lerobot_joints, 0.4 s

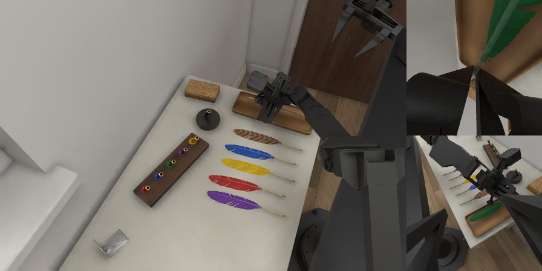R joints 40 -14 132 68 25 85, 310 -150 258, 29 77 -57, 96 -23 17, 66. L joints 58 57 59 -48 32 103, 490 -59 50, 66 -30 -69, -2 91 -42, 4. Camera 291 568 754, 32 -49 -81, -86 -51 -3
{"right_j1.pos": 40.5, "right_j2.pos": -13.8, "right_j3.pos": 131.9, "right_j4.pos": 68.0, "right_j5.pos": 25.5, "right_j6.pos": 84.7, "right_grip.pos": 100, "left_j1.pos": 57.6, "left_j2.pos": 57.1, "left_j3.pos": 59.2, "left_j4.pos": -48.2, "left_j5.pos": 31.6, "left_j6.pos": 103.2, "left_grip.pos": 6}

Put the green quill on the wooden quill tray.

{"right_j1.pos": 40.5, "right_j2.pos": -13.8, "right_j3.pos": 132.0, "right_j4.pos": 68.0, "right_j5.pos": 25.5, "right_j6.pos": 84.7, "right_grip.pos": 100, "left_j1.pos": 57.6, "left_j2.pos": 57.3, "left_j3.pos": 59.1, "left_j4.pos": -48.6, "left_j5.pos": 31.6, "left_j6.pos": 103.6, "left_grip.pos": 0}
